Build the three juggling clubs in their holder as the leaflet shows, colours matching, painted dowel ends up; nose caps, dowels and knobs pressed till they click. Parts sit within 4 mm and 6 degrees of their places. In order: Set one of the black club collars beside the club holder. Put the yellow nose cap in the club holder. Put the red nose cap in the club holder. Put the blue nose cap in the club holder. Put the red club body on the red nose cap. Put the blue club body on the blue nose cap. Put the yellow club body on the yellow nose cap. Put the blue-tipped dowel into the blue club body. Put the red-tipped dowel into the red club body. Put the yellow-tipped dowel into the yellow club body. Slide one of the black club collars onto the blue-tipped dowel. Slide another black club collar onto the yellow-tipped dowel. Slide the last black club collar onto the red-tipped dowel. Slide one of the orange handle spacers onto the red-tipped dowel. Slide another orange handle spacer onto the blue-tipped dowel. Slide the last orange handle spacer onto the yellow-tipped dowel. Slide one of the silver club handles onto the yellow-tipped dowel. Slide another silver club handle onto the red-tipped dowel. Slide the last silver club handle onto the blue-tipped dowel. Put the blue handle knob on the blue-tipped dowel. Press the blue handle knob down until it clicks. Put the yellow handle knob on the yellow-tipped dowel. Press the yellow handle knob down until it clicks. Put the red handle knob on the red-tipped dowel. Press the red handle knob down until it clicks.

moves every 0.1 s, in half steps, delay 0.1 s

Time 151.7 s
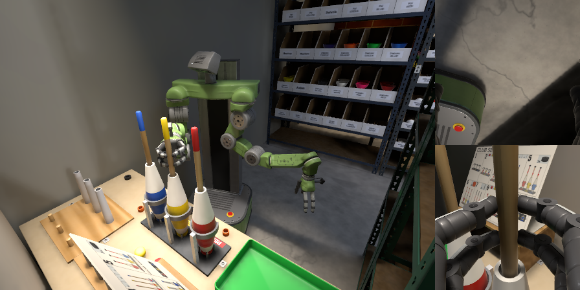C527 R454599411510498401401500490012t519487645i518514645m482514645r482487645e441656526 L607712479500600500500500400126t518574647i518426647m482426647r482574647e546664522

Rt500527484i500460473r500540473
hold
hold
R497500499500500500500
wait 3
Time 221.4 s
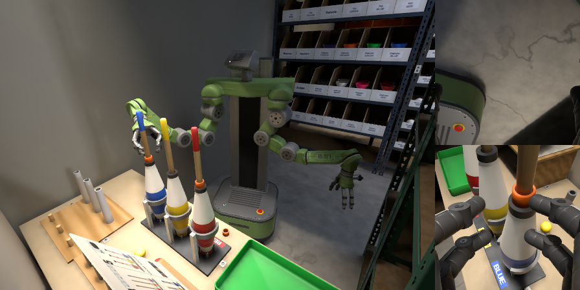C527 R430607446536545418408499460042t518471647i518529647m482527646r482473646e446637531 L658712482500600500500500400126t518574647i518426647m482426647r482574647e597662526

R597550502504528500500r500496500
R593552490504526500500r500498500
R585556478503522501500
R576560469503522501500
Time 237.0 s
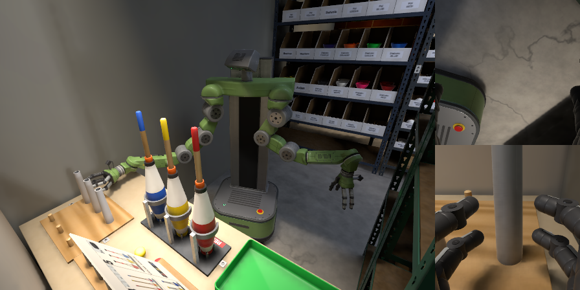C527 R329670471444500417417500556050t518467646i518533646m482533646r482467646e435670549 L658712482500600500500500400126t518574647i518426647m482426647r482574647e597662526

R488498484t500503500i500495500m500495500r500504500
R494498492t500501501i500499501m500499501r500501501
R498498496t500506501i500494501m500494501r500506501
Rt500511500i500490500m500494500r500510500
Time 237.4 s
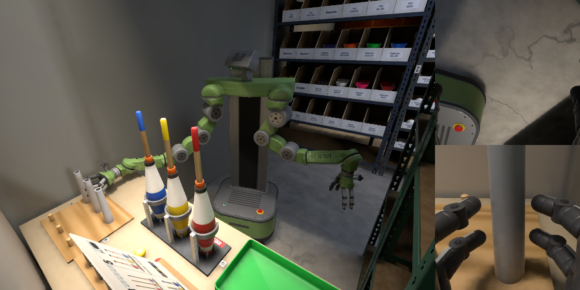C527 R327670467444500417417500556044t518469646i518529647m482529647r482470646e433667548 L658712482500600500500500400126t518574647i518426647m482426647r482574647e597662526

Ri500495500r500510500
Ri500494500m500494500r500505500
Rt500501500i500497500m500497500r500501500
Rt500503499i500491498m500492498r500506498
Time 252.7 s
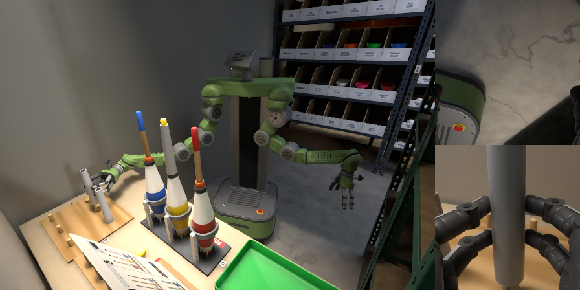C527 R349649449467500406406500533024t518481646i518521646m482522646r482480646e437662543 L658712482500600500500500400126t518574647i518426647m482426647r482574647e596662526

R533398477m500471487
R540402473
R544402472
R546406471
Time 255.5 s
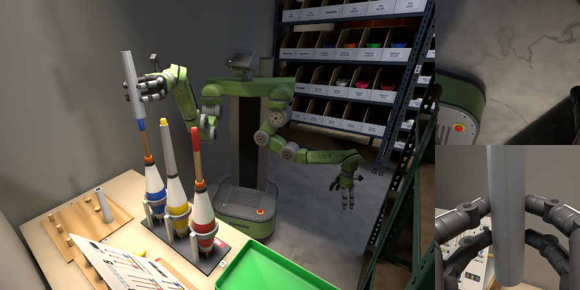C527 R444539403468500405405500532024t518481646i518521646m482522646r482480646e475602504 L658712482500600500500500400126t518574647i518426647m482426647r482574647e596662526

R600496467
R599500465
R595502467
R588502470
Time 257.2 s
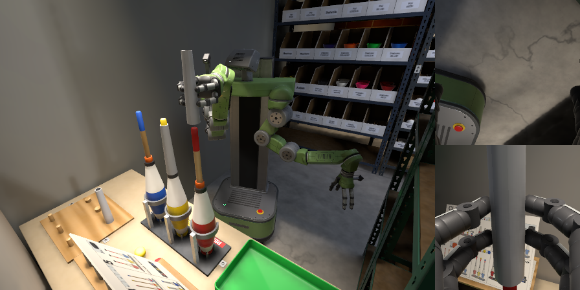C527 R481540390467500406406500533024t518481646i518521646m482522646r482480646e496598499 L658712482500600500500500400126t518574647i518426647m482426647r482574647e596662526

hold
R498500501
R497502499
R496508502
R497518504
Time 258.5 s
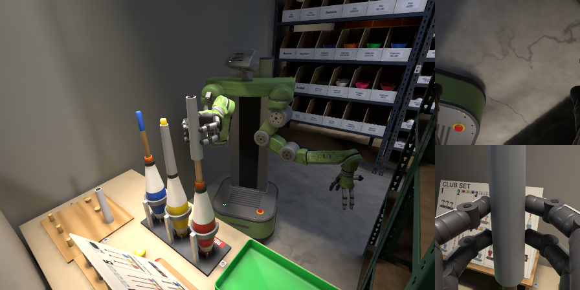C527 R480572389467500406406500533024t518481646i518521646m482522646r482480646e495626503 L658712482500600500500500400126t518574647i518426647m482426647r482574647e596662526

R498574501t500517493i500472487m500470487r500528488
R498562501
R499546503
R499534503
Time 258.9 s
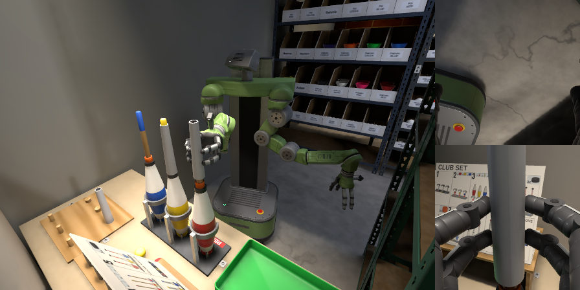C527 R480587389467500406406500533024t518481646i518521646m482522646r482480646e495636507 L658712482500600500500500400126t518574647i518426647m482426647r482574647e596662526

R499524503
R498520501
R499516503
R499512503
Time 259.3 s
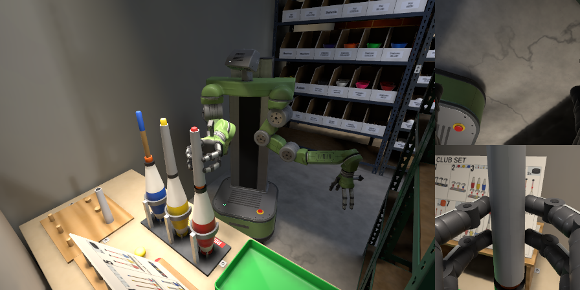C527 R480592389467500406406500533024t518481646i518521646m482522646r482480646e495640508 L658712482500600500500500400126t518574647i518426647m482426647r482574647e596662526

R499510503
R499506503
hold
hold
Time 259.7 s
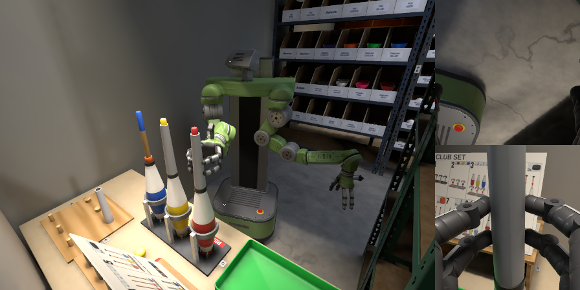C527 R481593389467500406406500533024t518480646i518521646m482522646r482479646e495641509 L658712482500600500500500400126t518574647i518426647m482426647r482574647e596662526

Rt500513495i500478491m500477491r500522492
R496500502t500505499i500492498m500492498r500508498
Rt500499500i500501500m500501500r500499500
R499498503t500499500m500501500
Rt500499500i500502500m500501500r500499500
Rt500498500i500502500m500502500r500498500
Rt500494500i500505500m500505500r500494500
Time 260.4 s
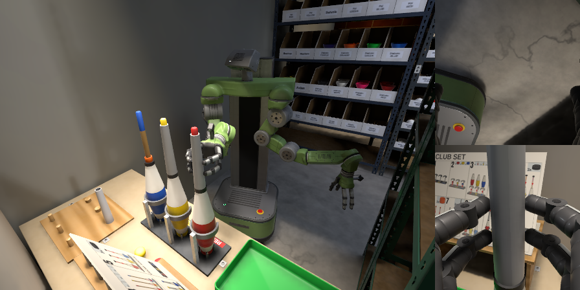C527 R480593389467500406406500533030t518478646i518524646m482524646r482477646e495641509 L658712482500600500500500400126t518574647i518426647m482426647r482574647e596662526

Rt500493500i500506500m500506500r500493500
Rm500504500r500495500
hold
R500500509t500497500i500503500m500502500r500497500
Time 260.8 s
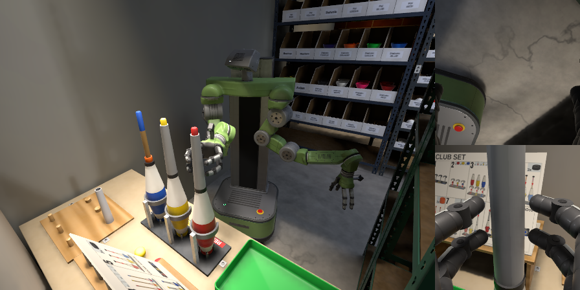C527 R480593389467500406406500533042t518471646i518529646m482529646r482471646e495641509 L658712482500600500500500400126t518574647i518426647m482426647r482574647e596662526

R510500535m500503500
R518498565m500502500
R508500585502496499500
R491506591504490498500t500497500i500503500m500503500r500497500
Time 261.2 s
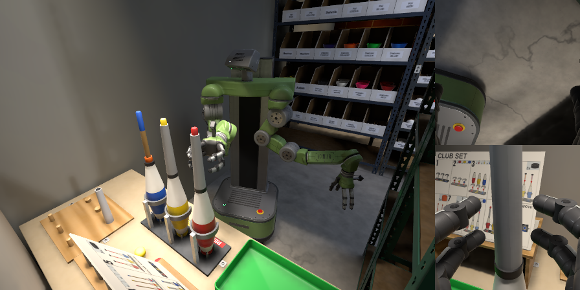C527 R483593398467500406406500533046t518469646i518531646m482532646r482468646e495646516 L658712482500600500500500400126t518574647i518426647m482426647r482574647e596662526

R461514588507486496500t500494500i500506500m500505500r500495500
R437518580508482498500m500505500
R427518574508480498500
R424518573506480499500
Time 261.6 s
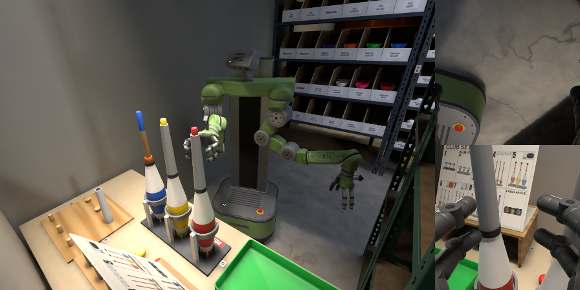C527 R474597416478505402402500522057t518463646i518536646m482536646r482464646e486653529 L658712482499600500500500400126t518574647i518426647m482426647r482574647e596662526

R424518573504480498500
R422518572502480499500
R418520569502480499500e458520545
R419524566500482500500e461522539
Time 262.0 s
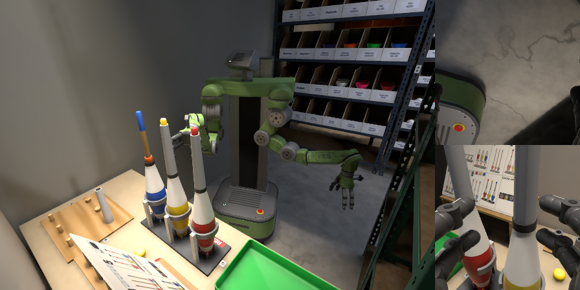C527 R458601432493507400400500507058t518463646i518537646m482537646r482464646e477658541 L658712482499600500500500400126t518574647i518426647m482426647r482574647e597662526

R418530560498486501500
R416536552500488500500
R415544544502490499500
R413552536502494499500
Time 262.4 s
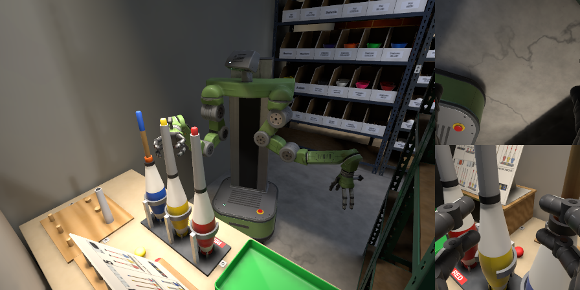C527 R439610444504507400400500496058t518463646i518537646m482537646r482464646e470661548 L658712482500600500500500400126t518574647i518426647m482426647r482574647e597662526

R415556526503498501500
R418560520504500500500
R420562515504502500500
R420564510506504499500
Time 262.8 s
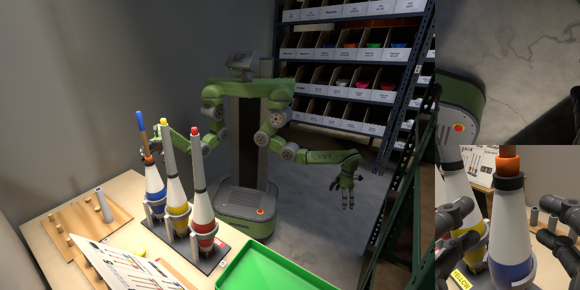C527 R423622449505510401400500495058t518463646i518537646m482537646r482464646e464664550 L658712482500600500500500400126t518574647i518426647m482426647r482574647e597662526

R422564505504504500500
R425566501503506501500
R426568498501508502500
R425566497500508500500
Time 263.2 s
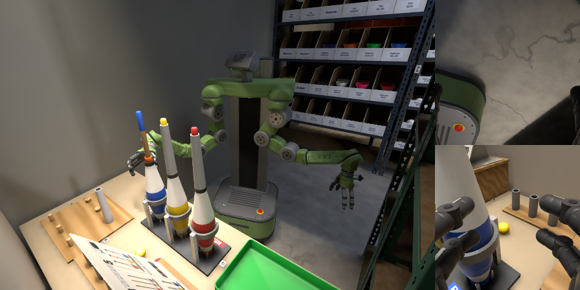C527 R406636449502512401400500498058t518463646i518537646m482537646r482464646e459666550 L658712482500600500500500400126t518574647i518426647m482426647r482574647e597662526

R427568496497506499500
R424570495494508501500
R426568494492508502500
R425568492491506500500
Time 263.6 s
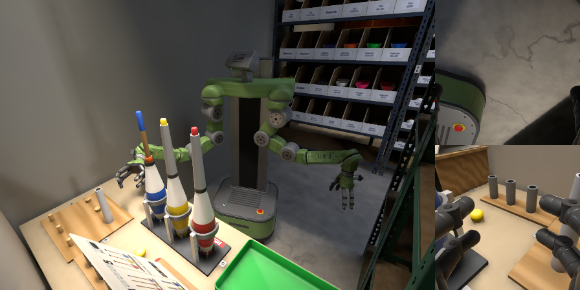C527 R389652448498509400400500502058t518463646i518537646m482537646r482464646e452668548 L658712482500600500500500400126t518574647i518426647m482426647r482574647e597662526

R429568490491506500500
R432564493491508500500
R444552494491506500500
R457540494494504501500
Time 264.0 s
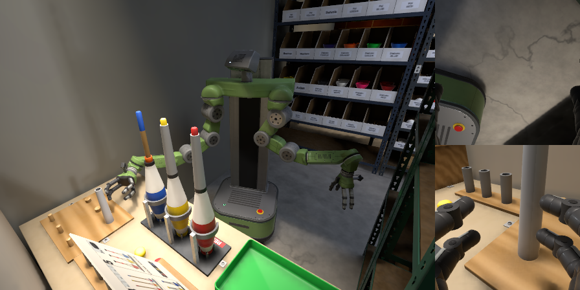C527 R373666446494503400400501506058t518463646i518537646m482537646r482464646e443668545 L658712482500600500500500400126t518574647i518426647m482426647r482574647e597662526

R476522496496504502500
hold
R501498502
hold
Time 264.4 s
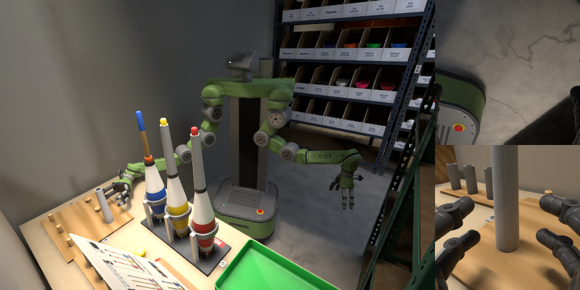C527 R369670445493500400400500507058t518463646i518537646m482537646r482464646e441668544 L658712482500600500500500400126t518574647i518426647m482426647r482574647e597662526

hold
hold
R502498499
R504498498
hold
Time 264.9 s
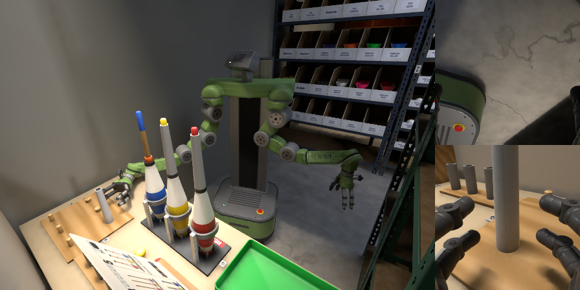C527 R369670445493500400400500507058t518463646i518537646m482537646r482464646e441668544 L658712482500600500500500400126t518574647i518426647m482426647r482574647e597662526

hold
hold
R500498482t500502500i500498500m500497500r500503500
R499498462t500505499i500492499m500492499r500508499
R498496454t500504500i500497500m500497500r500503500
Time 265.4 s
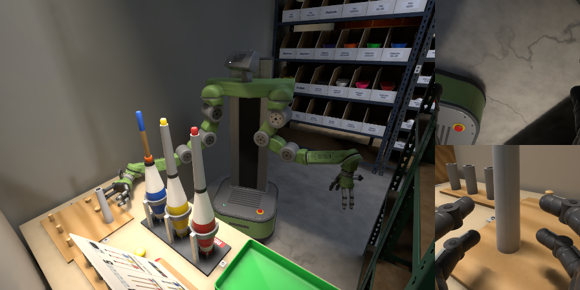C527 R369670442493500400400500507057t518464646i518536646m482536646r482465646e440666542 L658712482500600500500500400126t518574647i518426647m482426647r482574647e597662526

R498498459t500503500i500495500m500495500r500505500
R500496469t500501501i500499501m500500501r500500501
R501498479t500501500i500498500m500497500r500503500
R499498489t500505500i500492499m500492499r500508499
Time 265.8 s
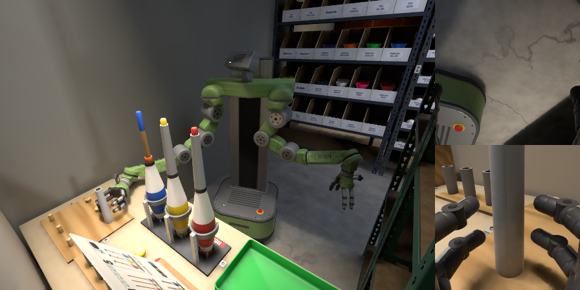C527 R369670433493500400400500507048t518467646i518531646m482531647r482469646e438663537 L658712482500600500500500400126t518574647i518426647m482426647r482574647e597662526

Rt500504500i500496500m500495500r500505500
Rt500509500i500492500m500496500r500504500
Rt500510501i500497501m500496501r500503501
Rt500504500i500496500m500496500r500504500
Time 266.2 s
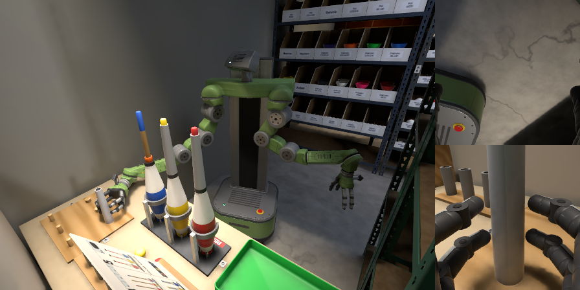C527 R368670433493500400400500507034t518475646i518525646m482525646r482475646e438663537 L658712482500600500500500400126t518574647i518426647m482426647r482574647e597662526

Rt500504500i500496500m500495500r500504500
Ri500498499m500497499r500502499
Rt500507498i500493498m500492498r500507498
R502494499t500510497i500488496m500487496r500512496
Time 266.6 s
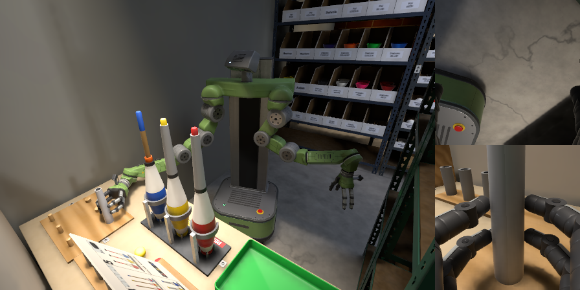C527 R368670433493500400400500507028t518479647i518523646m482523647r482477646e438663537 L658712482500600500500500400126t518574647i518426647m482426647r482574647e597662526

R502474499t500515494i500480493m500479492r500521492
R501448502t500520492i500473489m500472488r500528489
R501420502t500519492r500526489
R504404500i500475489m500474489
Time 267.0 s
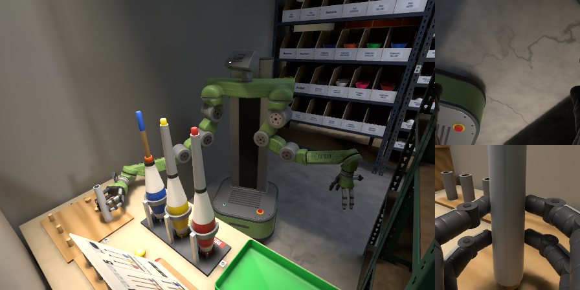C527 R368662432492500400400500508025t518480646i518521646m482522646r482479646e438661537 L658712482500600500500500400126t518574647i518426647m482426647r482574647e597662526

R512396501t500518493i500475490r500525490
R521394501t500517493i500476490m500475490r500524490
R530396503
R537398502
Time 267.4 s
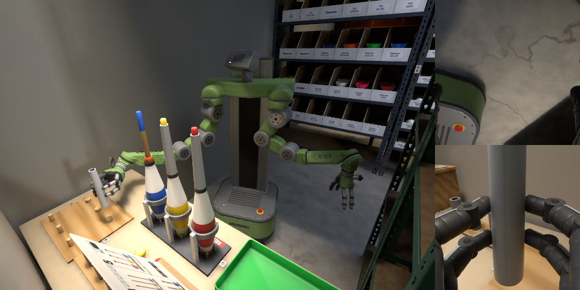C527 R372640432492500400400500508025t518480646i518521646m482521646r482479646e439656537 L658712482500600500500500400126t518574647i518426647m482426647r482574647e597662526

R541402502500498500500
R544400503
R546402502i500477491m500476490r500523491
R546400502
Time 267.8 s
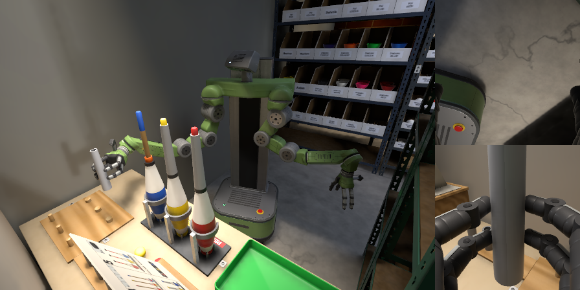C527 R380619433493500400400500507025t518480646i518521646m482521646r482479646e442650536 L658712482500600500500500400126t518574647i518426647m482426647r482574647e597662526

R543400501
R543400501
R543402501
R543400501
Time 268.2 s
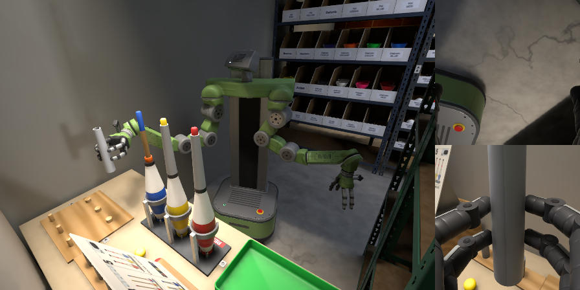C527 R390597433493500400400500507025t518480646i518521646m482521646r482479646e443642533 L658712482500600500500500400126t518574647i518426647m482426647r482574647e597662526

R542400499
R542400499
R542400499
R542400499
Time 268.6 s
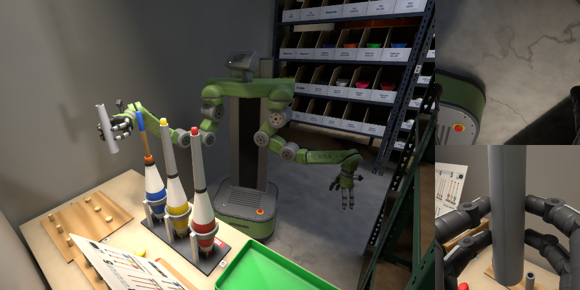C527 R399576432493500400400500507025t518480646i518521646m482521646r482479646e443630529 L658712482500600500500500400126t518574647i518426647m482426647r482574647e597662526

R545400500
R547402501
R551404504
R555408507
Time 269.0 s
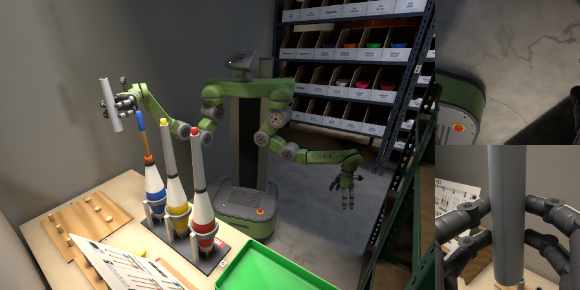C527 R409555431493501400400500507025t518480646i518521646m482521646r482479646e445615525 L658712482500600500500500400126t518574647i518426647m482426647r482574647e597662526

R563422507
R569442504
R564468504
R552494501
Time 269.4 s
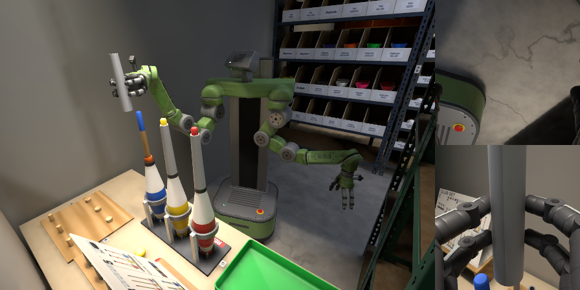C527 R423540432493500400400500507025t518480646i518521646m482521646r482479646e451607523 L658712482500600500500500400126t518574647i518426647m482426647r482574647e597662526

R530502501
hold
hold
hold
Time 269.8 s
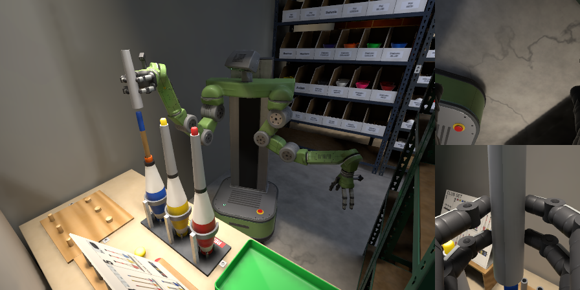C527 R428540432493500400400500507025t518480646i518521646m482521646r482479646e453608522 L658712482500600500500500400126t518574647i518426647m482426647r482574647e597662526

hold
hold
R499500503
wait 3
R499500503498500501500
R499504503
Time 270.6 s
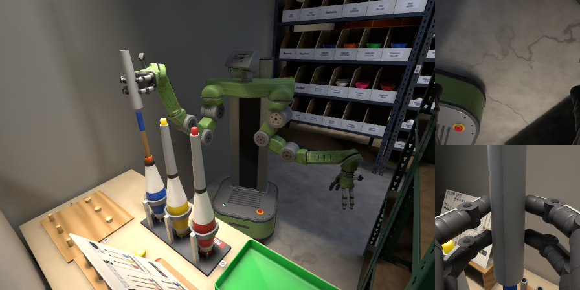C527 R428540432493500400400500507025t518480646i518521646m482521646r482479646e453609522 L658712482500600500500500400126t518574647i518426647m482426647r482574647e597662526

R499510503499500503500
R501518502
R501532502
R501546502
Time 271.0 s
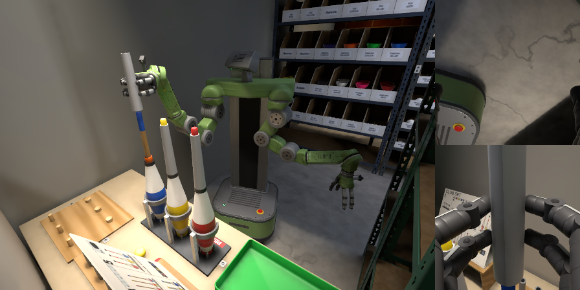C527 R428543432493499400400498507025t518480646i518521646m482521646r482479646e453613523 L658712482500600500500500400126t518574647i518426647m482426647r482574647e597662526

R499566503
R499584503
R499594503
R500596500
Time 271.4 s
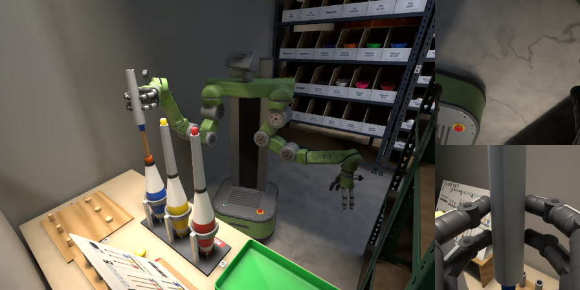C527 R428559432493499400400498507025t518480646i518521646m482521646r482479646e456628527 L658712482500600500500500400126t518574647i518426647m482426647r482574647e597662526

R500592500
R500586500
R499574503
R499562503
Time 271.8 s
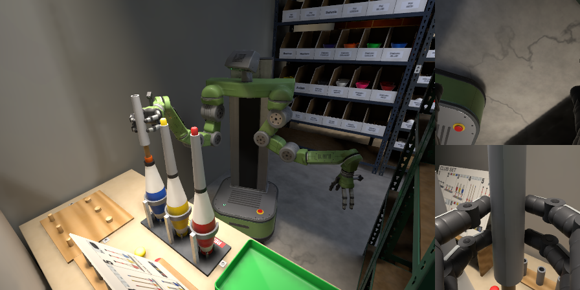C527 R428579432493499400400499507025t518480646i518521646m482521646r482479646e460642532 L658712482500600500500500400126t518574647i518426647m482426647r482574647e597662526

R500548500
R500534500
R501524502
R499520503
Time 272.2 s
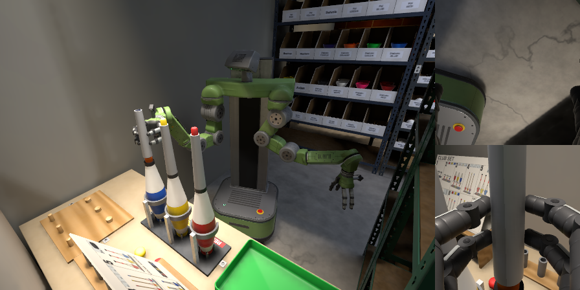C527 R428589432493499400400499507025t518480646i518521646m482521646r482479646e462648535 L658712482500600500500500400126t518574647i518426647m482426647r482574647e597662526

R499516503
R499514503
R501510502
R501508502
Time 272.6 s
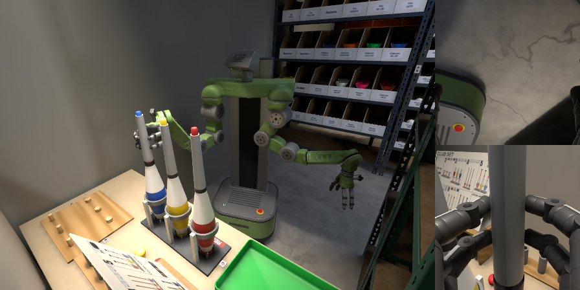C527 R428592432493499400400499507025t518480646i518521646m482521646r482479646e463650536 L658712482500600500500500400126t518574647i518426647m482426647r482574647e597662526

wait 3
Rt500509497i500488496m500488496r500512496
Rt500499500i500499500m500499500r500501500
Ri500501500m500501500r500499500
Rt500499500i500501500m500501500r500499500
Rt500499500i500502500m500502500r500499500
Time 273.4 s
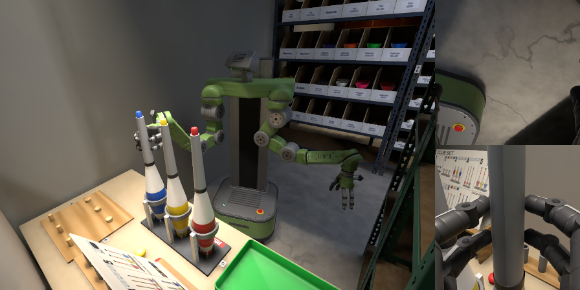C527 R428593432493500400400499507030t518478647i518523646m482524646r482476646e463650536 L658712482500600500500500400126t518574647i518426647m482426647r482574647e597662526

Rt500498500i500502500m500502500r500498500
Rt500492500i500507500m500507500r500493500
Rm500506500r500494500
Rt500495500i500504500m500504500
hold
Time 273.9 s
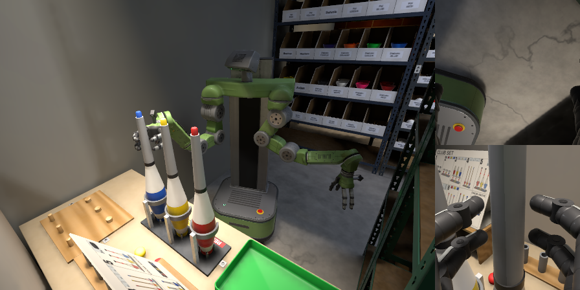C527 R428593432493500400400499507043t518470647i518529646m482530646r482471646e463650536 L658712482500600500500500400126t518574647i518426647m482426647r482574647e597662526

R501498520t500498500i500502500m500502500r500498500
R503500552r500498500
R502508577502500499500t500498500
R495522585506496499500
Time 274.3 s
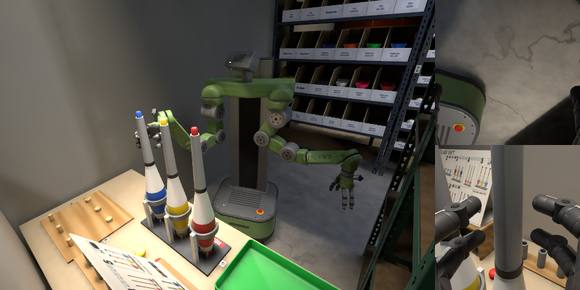C527 R428594442493500400400499507046t518469647i518531646m482531646r482469646e465653542 L658712482500600500500500400126t518574647i518426647m482426647r482574647e597662526

R482544573513490498500t500495500i500506500m500505500r500494500
R469570551519486497500t500495500
R463584538521486498500m500505500
R461588539522486500500
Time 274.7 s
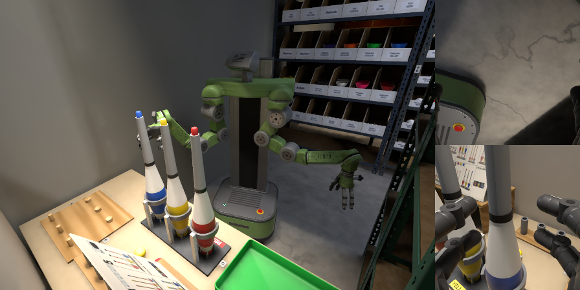C527 R423608454501512401400499499056t518464647i518536646m482536646r482464646e464656550 L658712482500600500500500400126t518574647i518426647m482426647r482574647e597662526

R462586541521486501500
R463584543518488500500
R466584544518488500500
R468586544516490501500
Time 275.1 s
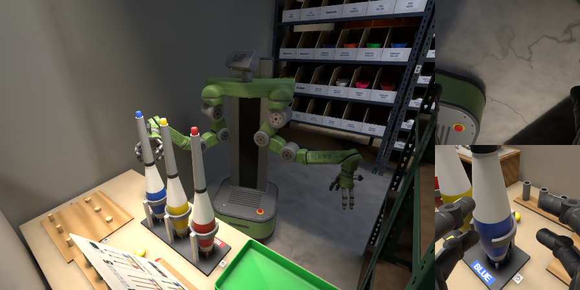C527 R415627463510526404401500490057t518463647i518537646m482537646r482463646e462658554 L658712482500600500500500400126t518574647i518426647m482426647r482574647e597662526

R469586546516492501500
R470584548514494502500
R472584547514496502500
R472584547512496501500
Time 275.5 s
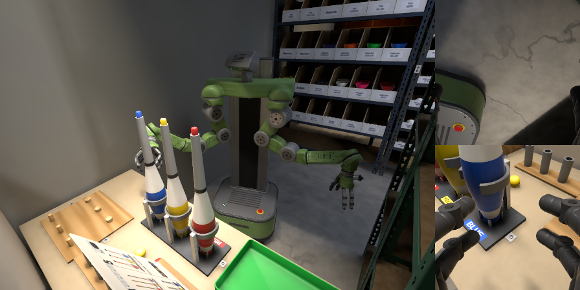C527 R409647473514536408401500485057t518463647i518537646m482537646r482463646e462661558 L658712482500600500500500400126t518574647i518426647m482426647r482574647e597662526

R472584547512496501500
R473580545510496502500
R476572541507498501500
R479558535507498501500
